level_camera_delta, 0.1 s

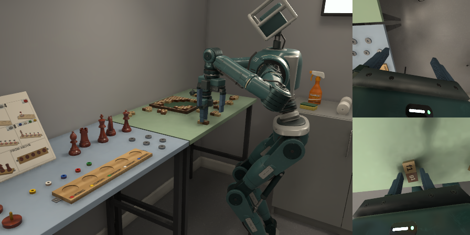R 160 544 1655, 0 100 -1, 45 0 89, 43. L 147 360 1266, 0 100 -1, 67 0 -74, 110. Base. Camera 1373, 1 31 95, 100 -2 0

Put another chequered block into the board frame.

R500506500500500500500 B500500500
